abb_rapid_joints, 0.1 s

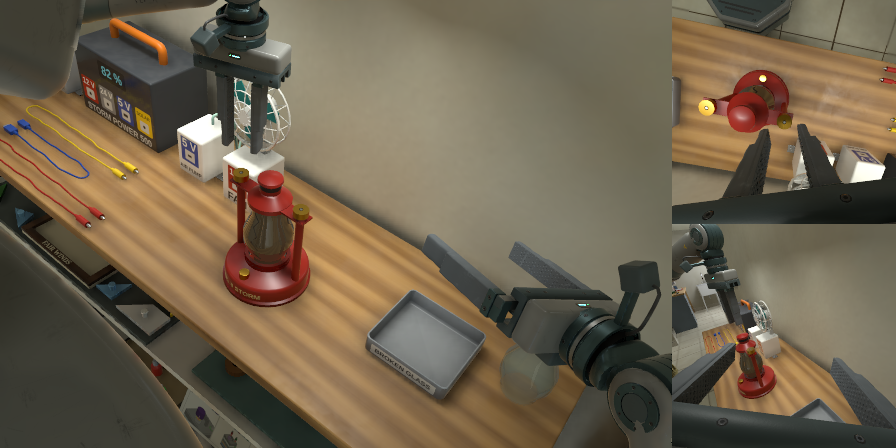R joints 32 41 -26 128 -105 50 8, 571 -68 314, 42 87 -24, 82 -48 -30, 128. L joints 83 55 -71 107 -91 103 -108, 577 343 256, 0 0 -100, -36 93 0, 37. Torso joints 768. Camera 44 -220 793, 61 42 -67, 64 -76 11
T_ROB_R: MoveAbsJ [31.8,40.8,-26.1,128.4,-104.7,50.0,8.2], vmax, fine, tool0;
T_ROB_R: g_MoveTo 128.0;
T_ROB_L: MoveAbsJ [82.6,55.2,-71.1,106.6,-90.9,103.5,-108.3], vmax, fine, tool0;
T_ROB_L: g_MoveTo 36.7;
Set_torso [768.0];

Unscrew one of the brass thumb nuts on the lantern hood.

T_ROB_L: MoveAbsJ [82.3,55.3,-71.1,106.5,-91.0,103.3,-111.0], vmax, fine, tool0;
